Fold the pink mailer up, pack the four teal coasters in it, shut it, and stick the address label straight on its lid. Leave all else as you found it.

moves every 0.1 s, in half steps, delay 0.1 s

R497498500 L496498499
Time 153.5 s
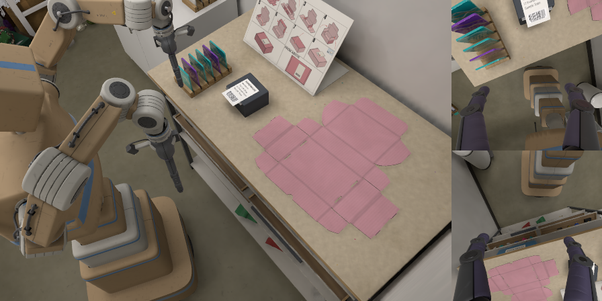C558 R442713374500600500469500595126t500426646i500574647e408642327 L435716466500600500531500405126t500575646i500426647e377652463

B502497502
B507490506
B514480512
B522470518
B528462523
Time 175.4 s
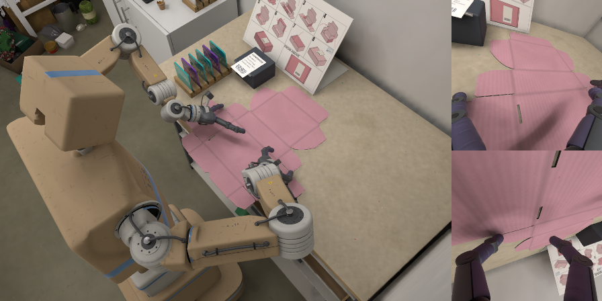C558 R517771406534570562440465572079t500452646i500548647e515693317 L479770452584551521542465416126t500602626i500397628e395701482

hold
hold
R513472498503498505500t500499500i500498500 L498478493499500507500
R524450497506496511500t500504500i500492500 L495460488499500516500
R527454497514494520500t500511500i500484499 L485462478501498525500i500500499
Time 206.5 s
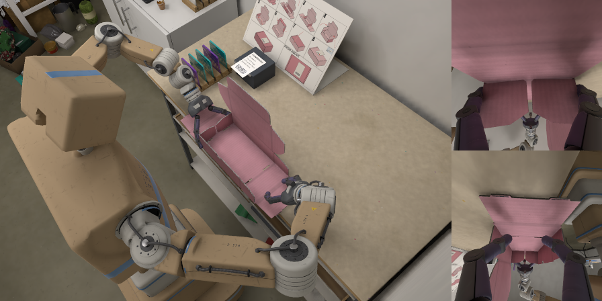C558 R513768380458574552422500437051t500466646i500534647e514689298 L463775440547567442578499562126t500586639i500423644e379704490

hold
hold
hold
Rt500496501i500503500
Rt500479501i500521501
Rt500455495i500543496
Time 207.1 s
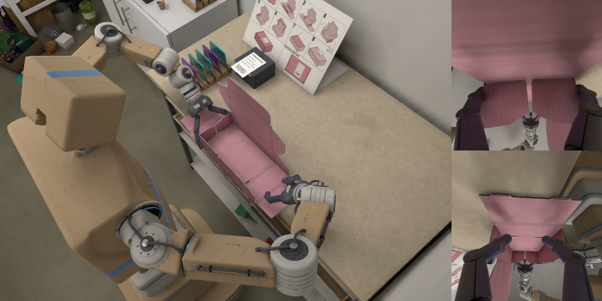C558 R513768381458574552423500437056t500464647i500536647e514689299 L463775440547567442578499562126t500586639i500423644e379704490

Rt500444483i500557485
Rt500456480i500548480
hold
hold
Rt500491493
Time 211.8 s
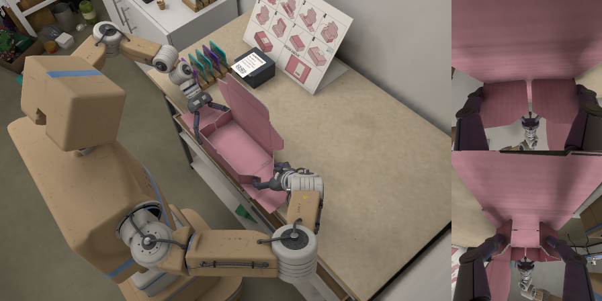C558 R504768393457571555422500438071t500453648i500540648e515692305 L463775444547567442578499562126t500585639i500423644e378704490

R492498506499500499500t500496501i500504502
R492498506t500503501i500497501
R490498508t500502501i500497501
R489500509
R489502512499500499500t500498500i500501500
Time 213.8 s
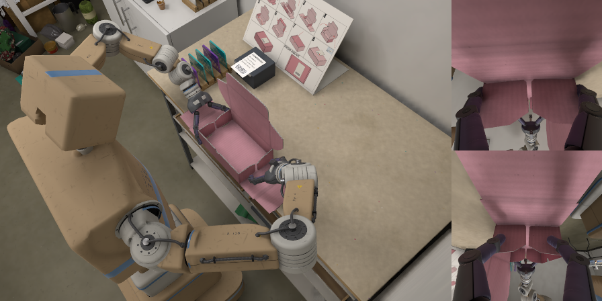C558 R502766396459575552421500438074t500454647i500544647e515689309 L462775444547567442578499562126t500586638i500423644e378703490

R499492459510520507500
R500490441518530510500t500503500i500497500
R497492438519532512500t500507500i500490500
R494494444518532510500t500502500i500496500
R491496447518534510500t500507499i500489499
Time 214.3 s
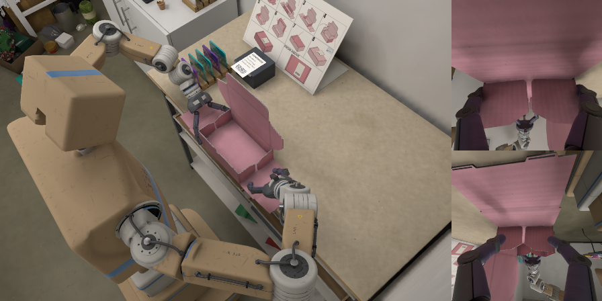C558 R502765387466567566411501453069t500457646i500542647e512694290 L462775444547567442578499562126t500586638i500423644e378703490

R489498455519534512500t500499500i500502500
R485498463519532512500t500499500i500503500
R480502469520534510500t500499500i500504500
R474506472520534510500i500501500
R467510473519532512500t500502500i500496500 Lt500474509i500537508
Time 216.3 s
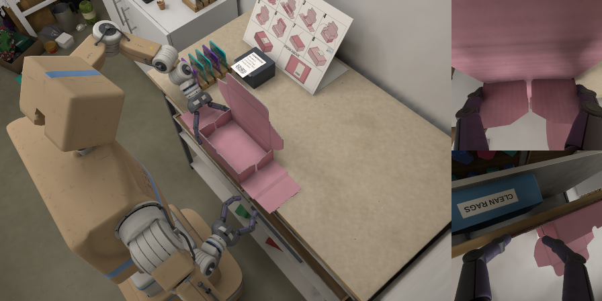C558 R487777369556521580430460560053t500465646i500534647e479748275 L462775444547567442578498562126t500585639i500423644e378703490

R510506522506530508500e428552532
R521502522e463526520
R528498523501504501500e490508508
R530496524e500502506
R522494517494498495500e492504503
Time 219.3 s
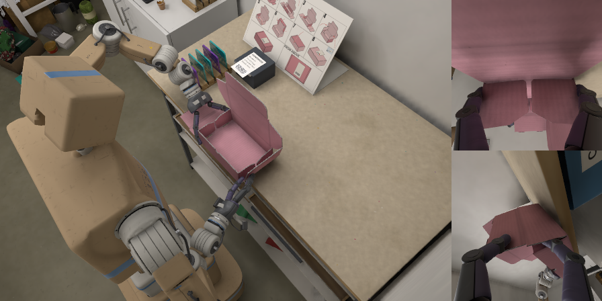C558 R488762386549502587449582527052t500464646i500532647e472752274 L462775444547567442579498562126t500585639i500423644e378703490

R495502485478462494500t500500501i500506499
R498506485474464484500i500506499
R503506484470468473500t500502500i500506498
R509504487471472469500t500502500i500504499
R508498491474476472500t500500499i500502500
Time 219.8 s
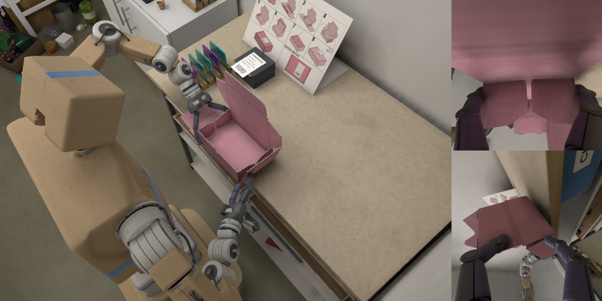C558 R487763383523515596450586498062t500460646i500539647e487733266 L462775444547567442579498562126t500585639i500423644e378703490

R505498491474478472500t500499500
R504500496479484470500t500501500i500499500
R504500501488488468500t500501500i500499500
R503500508500494467500t500503500i500496500
R505498512511498467500t500507499i500490499
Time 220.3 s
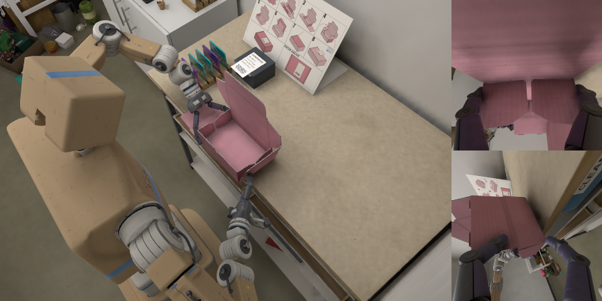C558 R489764381513528595476594476065t500459646i500540646e492722264 L462775444547567442579498562126t500585639i500423644e378703490

R505496518517498467500t500511499i500484498
R507494522514496467500t500499500i500502500
R504492528501494469500t500494501i500507501
R502486534485490475500t500491501
R496484537473490479500t500493501
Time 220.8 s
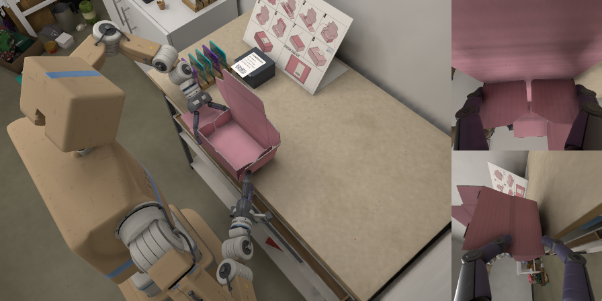C558 R492763385516516597505598483054t500465645i500535646e491729267 L462775444547567442579499562126t500585639i500423644e378703490

R499486537469490478500t500495501
R499490540468490476500
R504492547466490478500e546490557
R503498548466490478500e549490571 Lt500476510i500546508
R504504552463490475500t500499502 Lt500479509i500540508
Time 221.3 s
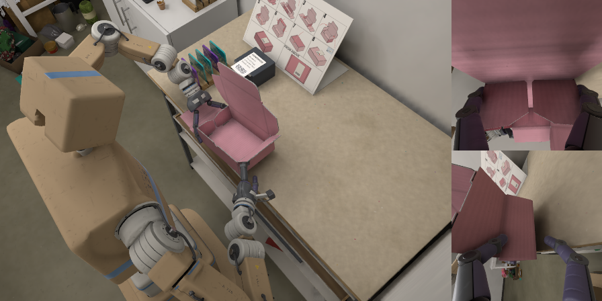C558 R493760393513536592526589462063t500459645i500538647e498725274 L462775446548567443577499564126t500587637i500424644e377703491

R500510554462488477500t500502501i500497500 Lt500477510i500542508
R497512557459488474500t500504500i500490499 Lt500474511i500543507
R495516557460490472500t500506500i500483497 Li500543506
R496516555462492471500t500492503i500500501
R494514546470494476500t500482506i500506501
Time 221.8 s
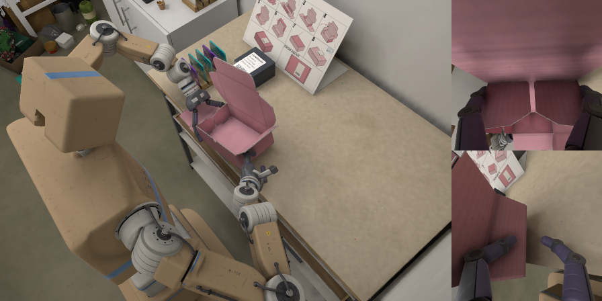C558 R499760402516555582548569445033t500479641i500529645e508721291 L461775447548567443576500565126t500590635i500428646e375703491

R489510533479496487500t500473507
Rt500467508
R478510521t500461507
R477510522494500500500t500457507
Rt500453505
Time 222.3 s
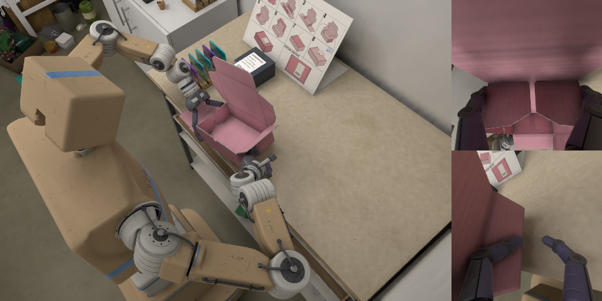C558 R501761405521562576556556439033t500486640i500535646e512717301 L461775447549567444575501566126t500591635i500428646e375703491

Rt500449504
Rt500446503
Rt500445502
hold
hold
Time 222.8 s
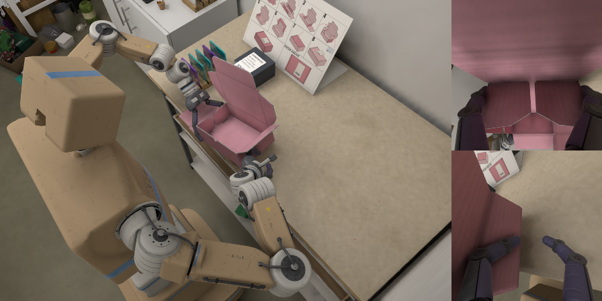C558 R502761404522563574556555437037t500482641i500535646e512717302 L461775448549567444575501566126t500591634i500428646e375703491

hold
Rt500448501
hold
hold
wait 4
R477508514
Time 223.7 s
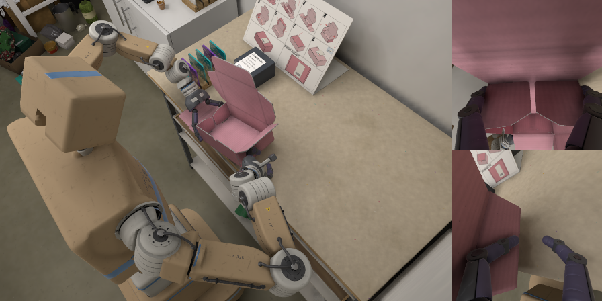C558 R502761404522563574556555437039t500479641i500535646e512717302 L461775448549567444575501566126t500591634i500429646e374703491

R485510502
R490510493
R492508490500498503500
R491508492507500507500
R488506495516504512500t500465498
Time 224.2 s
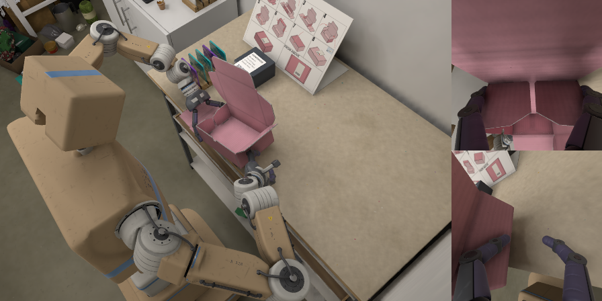C558 R504763399521563575555555438056t500462645i500535646e511717295 L461775447548566443576501565126t500591634i500428646e375703491

R487506496521506516500t500469498
R487504499521506516500t500474498
R486504501521504516500t500480499
R484504499521504516500t500486500
R486504498521506516500t500492500
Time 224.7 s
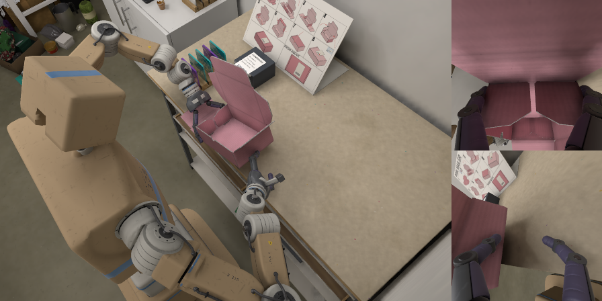C558 R504763396518552584542573446072t500447646i500535646e505721283 L461775446548566442577500564126t500591635i500428646e376703491

R489504498519508515500t500498500
R489502498519508515500t500503501
R490502496519508515500t500507501
R491500495521508516500t500508501
R491500495521508516500t500508500
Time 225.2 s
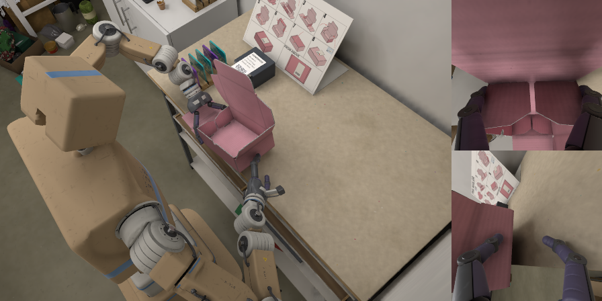C558 R502764395518539590528586457066t500453647i500535646e500725276 L462775444547566442578499562126t500590635i500428646e377703490

R493500493522508514500t500507499
R494500492521508513500t500506499
R494500492519508515500t500505499
R494500492521508516500
R495500490522508514500t500502500
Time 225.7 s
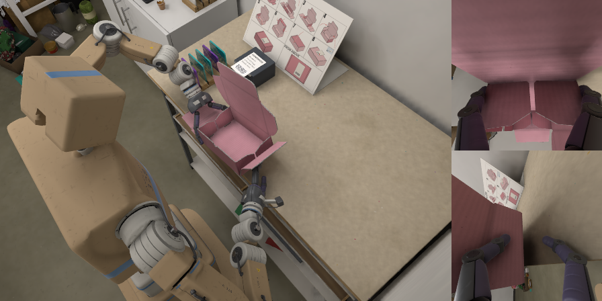C558 R501764393520525595513595472054t500464646i500535646e495729273 L462775444546567442579499562126t500590636i500428646e378703490

R495500490522508514500
R495500490519508515500
R495500490519510515500
R494500492521510516500t500499500
R494500492521508516500t500498500e486522506
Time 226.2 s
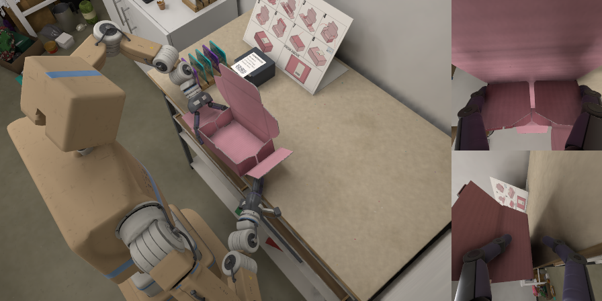C558 R500765390525511596498599490053t500466646i500535646e491735272 L463775444546567442579499562126t500590636i500428646e378703490

R497500492521508513500
R497500492521508513500
R494500492519508515500i500501500 Lt500475511i500543506
R494500492519508515500
R495500493519508515500i500502500
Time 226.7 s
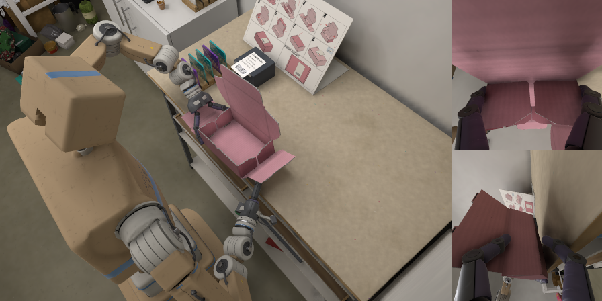C558 R500765388531497595484598508053t500464646i500534646e486741273 L462775444546567442579499562126t500590636i500428646e378703490

R497500492521508516500i500502500
R497500492521510516500i500503500
R495500493519510515500
R495498493519508515500
R495498493519508515500
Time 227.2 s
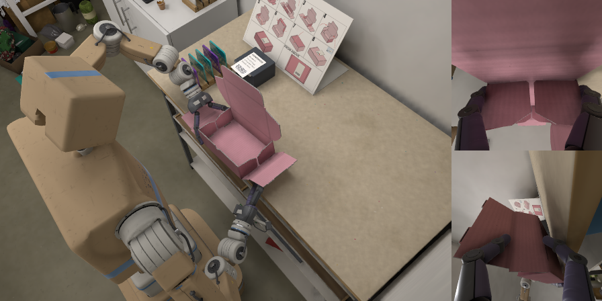C558 R500765386539486591472592527055t500464646i500536646e480748275 L463775444546567442579499562126t500590636i500428646e378703490

R495498493521508516500i500500501
R495498493519508515500i500499500 Lt500476510
R498498496512506508500
hold
hold
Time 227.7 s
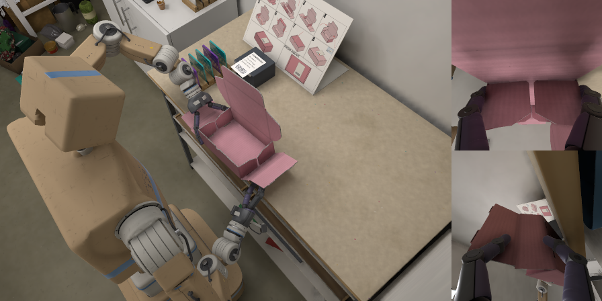C558 R499765384547478586464584541055t500464646i500536647e473753277 L462775444546567442579499562126t500590636i500428646e378703490

Li500545506
R496498499501500501500
R497506497506506514500
R496514496511512526500t500501500i500499500
R495516493513516533500t500505499i500493499
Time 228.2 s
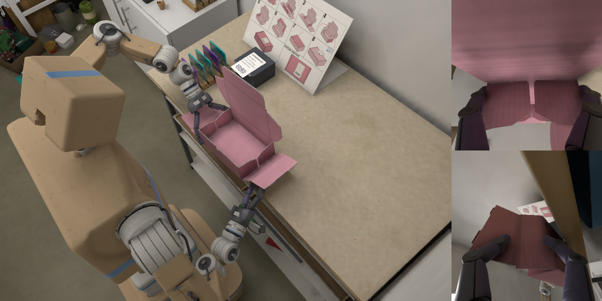C558 R500766384550479584460580544055t500464646i500536646e472754278 L462775444546567442579499562126t500590636i500428646e378703490

R497514492512518535500t500501500i500499500
R495510490512516535500
R491506489512516535500
R484500485512512535500i500501500e475508501
R475498480509506532500
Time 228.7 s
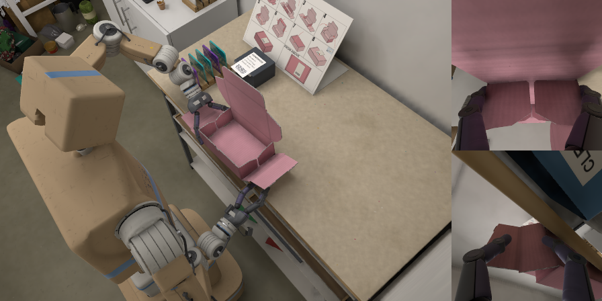C558 R499770382567489573445560559052t500466646i500534646e462759280 L462775444546567442579499562126t500590636i500428646e378703490

R465496476507502528500
R458496475506500524500
R459494480507500525500
R467494486510502528500
R478492494514506529500
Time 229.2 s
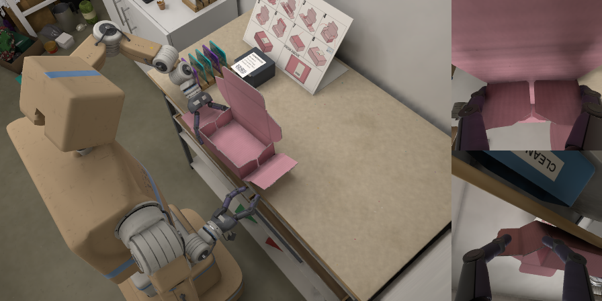C558 R490770376569502572433540563052t500465646i500534646e456758276 L462775444546567442579499562126t500590636i500428646e378703490

R486490501517512532500
R489490506519514533500
R491488510517512529500
R495490506511508518500
hold
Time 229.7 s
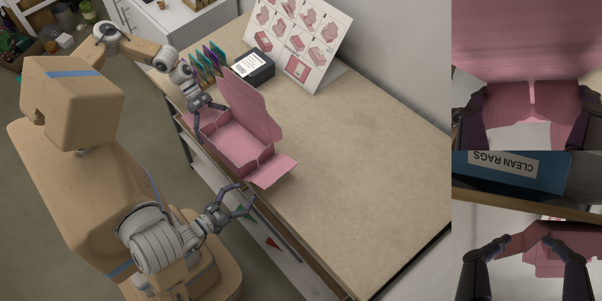C558 R487768377574511566433511573052t500465646i500534646e447761279 L462775444546567442579499562126t500590636i500428646e378703490

hold
R500498500500500500500
hold
Lt500477510i500546505
Lt500479510i500543506
Lt500483509i500537507
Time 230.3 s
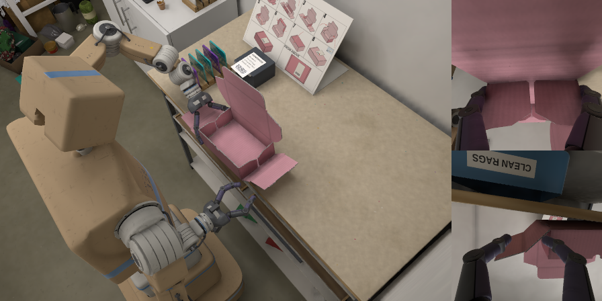C558 R487768377575512566433510574052t500465646i500534646e446762280 L462775444546567442579499562126t500590636i500428646e378703490

Lt500485508i500533507
Lt500486507i500529506
R499498499 Lt500486507i500527506
Lt500487507i500525506
Lt500488507i500524506
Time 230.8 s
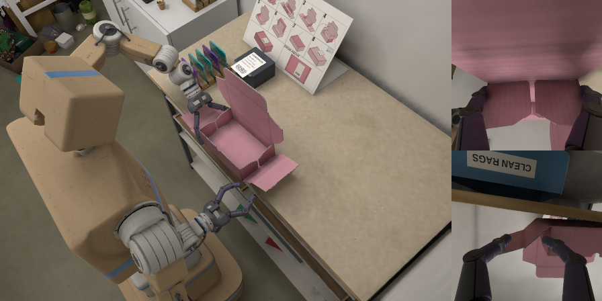C558 R487768377575512566433510574052t500465646i500534646e446762280 L462775444546567442579499562126t500591635i500428647e378703490

hold
Li500523506
Lt500491505i500517505
Lt500497502i500506502
Lt500499500i500501500
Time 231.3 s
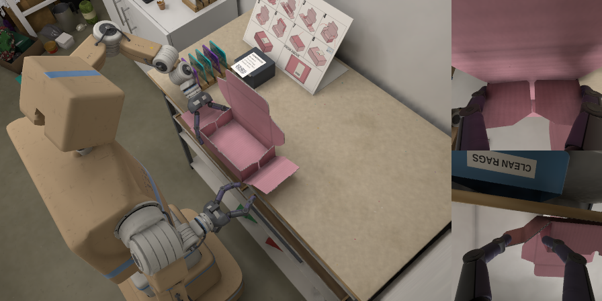C558 R487768377575512566433510574052t500465646i500534646e446762280 L462775444546567442578499562126t500592635i500427647e378703490

Lt500499500
Lt500499501i500502501
Lt500497502i500505502
Lt500493505i500513505
Lt500488507i500521506
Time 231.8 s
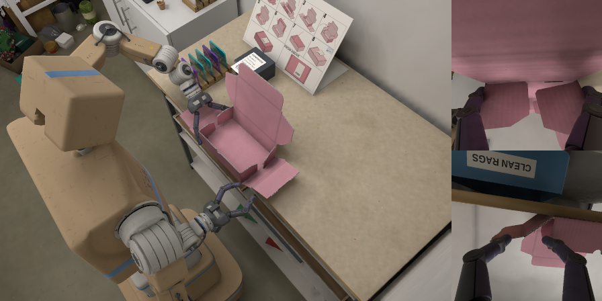C558 R487768377575512566433510574052t500465646i500534646e446762280 L462775444547567442578499562126t500595633i500423645e378703490

Lt500485508i500527507
hold
Lt500489506i500521506
Lt500491506i500519506
Lt500492505i500517505
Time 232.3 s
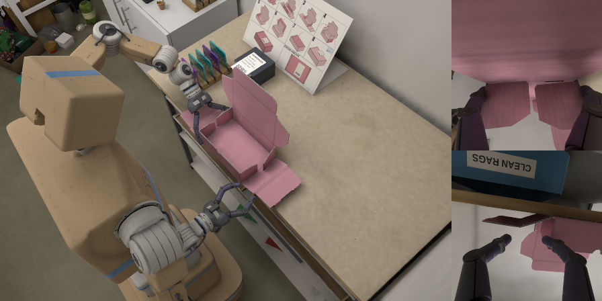C558 R487768377575512566433510574052t500465646i500534646e446762280 L462775444547567442579499562126t500592634i500426646e378703490

R500498497500496500500 Lt500490506i500520506
R505496486500478506500 Lt500483509i500531507
R510492477501458511500t500499500i500501500 Lt500480510i500537507
R514488475499448513500 Li500537506
R513486482499446513500t500498500i500501500
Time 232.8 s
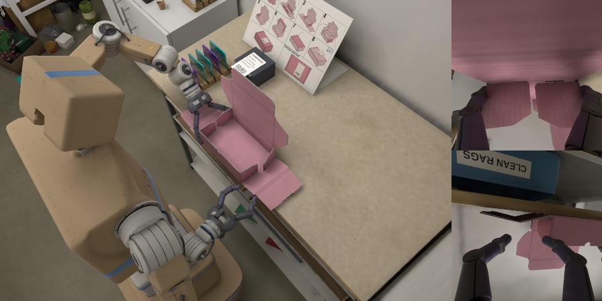C558 R488767375560515579420506559053t500465646i500535646e458755271 L462775444547567442579499562126t500592635i500428646e378703490

R512482489499444513500i500501500
R514480496496446513500t500498500i500502500
R522474506489448509500
R534466519482448505500t500498500i500503500
R550458537473450500500t500498500
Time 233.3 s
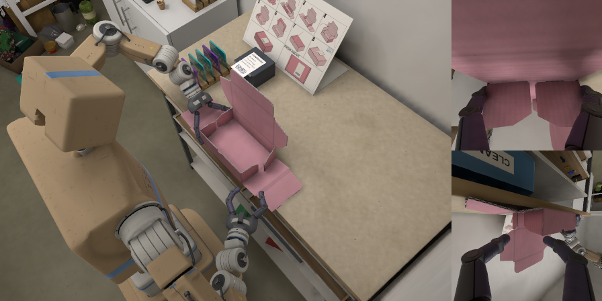C558 R491763375515524596401499516057t500463646i500536646e488722259 L462775444546567442579499562126t500592635i500428646e378703490

R561450552469454499500t500497500i500503500
R556442566470462497500t500498500
R538440574476470497500t500498500i500502500
R513448584480476495500e564520611
R498456589484484497500
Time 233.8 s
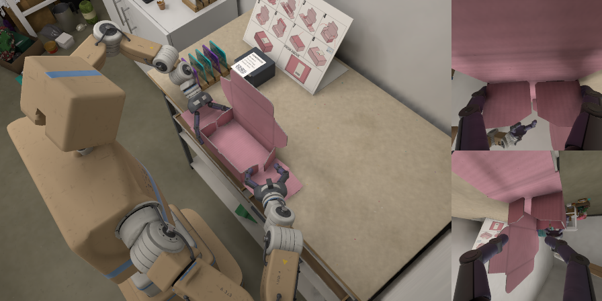C558 R503750391484545588402500482063t500460646i500539646e501715271 L462775444546567442579499562126t500592635i500428647e378703490

R501474565491492498500
R512488538
R521496522
R525498520
R524498519
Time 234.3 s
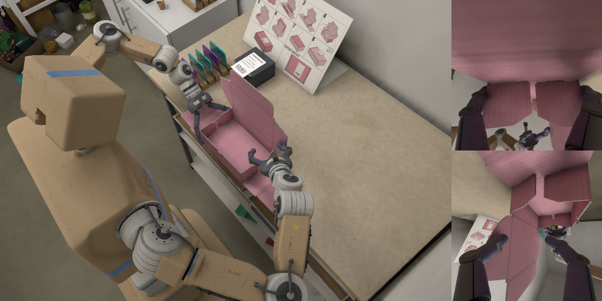C558 R506746404480550584403500477064t500459646i500540646e509717290 L462775444546567442579499562126t500592635i500429647e378703490

R519496517
R510496509
R501498499t500496500i500501500
R479506473499500499500
R462514452497496497500t500491500i500505500
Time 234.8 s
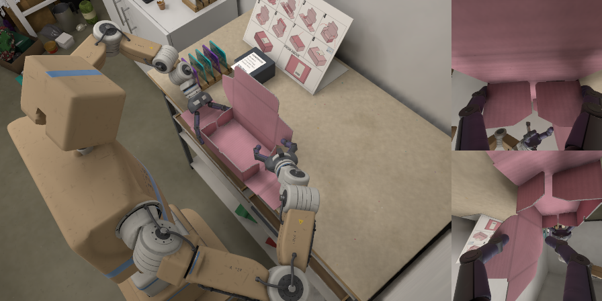C558 R509747406480550584403500477063t500460646i500540646e510717294 L463775444547567442578500563126t500592634i500429647e378703490

R472518453491486495500
R493520466487476494500i500506500
R507524474483470492500t500497500i500505500
R509526478481468491500t500496500i500506500
R507528480481468491500t500495500i500506500
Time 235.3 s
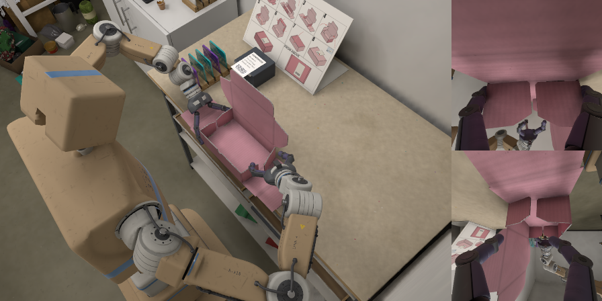C558 R506753396469559574408502460079t500451646i500547646e510714290 L462775444546567442578499562126t500592635i500429647e378703490

R506532481481470491500
R506534484481472491500t500495500i500506500
R506536484483472492500
R504522490488482495500
R498506496
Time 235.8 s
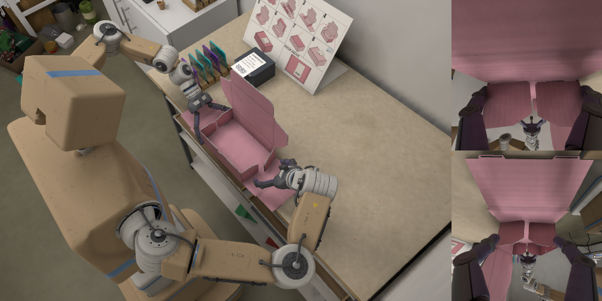C558 R508763391456571555422500438094t500444646i500555647e514710303 L462775444546567442579499562126t500592635i500429647e378703490

hold
hold
R489510509t500501500i500498500 Lt500476511i500539505
R478522521t500504500i500499500 Lt500474511i500543505
R473528527500502500500t500507501i500494501 Li500544504
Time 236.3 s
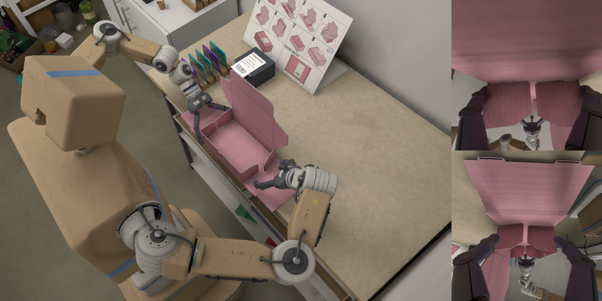C558 R507765392456572553423500437093t500445646i500555646e514710305 L462775444546567442579499562126t500592635i500429647e378703490

R476524524t500504500i500495500
R481516518t500505500i500489500 Li500545505
R486506512499500499500t500500499i500497500
R488502511497500497500t500501500i500499500
R487504515i500496500
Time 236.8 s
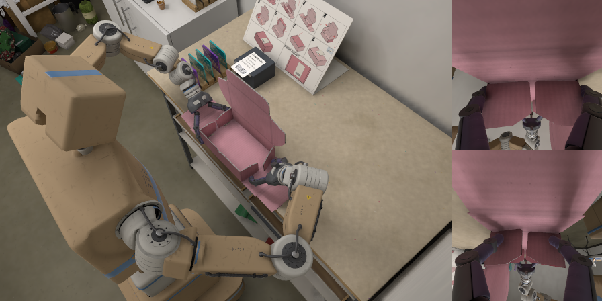C558 R502770397457573553422500437079t500451646i500547647e513714309 L462775444547567442578499562126t500591635i500429647e378703490

R481506521497500497500t500506500i500488499
R476506527496500496500t500501500i500501500
R477502522
R486494509501498499500i500508500
R510476480i500507500
